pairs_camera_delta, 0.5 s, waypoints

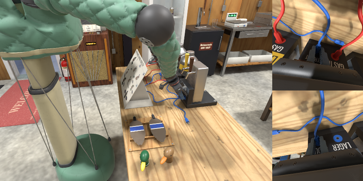R 294 40 1080, 50 70 51, -15 -50 85, 15. L 237 -164 1421, 42 80 43, -15 -41 90, 15. Base. Camera 664, -2 -86 -51

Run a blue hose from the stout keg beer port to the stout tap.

R: position x=+3 y=+3 z=+2 rotation rx=+0.1 ry=+0.9 rz=-1.4 grip=+15 | L: position x=+3 y=+3 z=+2 rotation rx=+0.6 ry=+1.1 rz=-1.9 grip=+15 | base forward=+2 left=+0 turn_left=+0.0
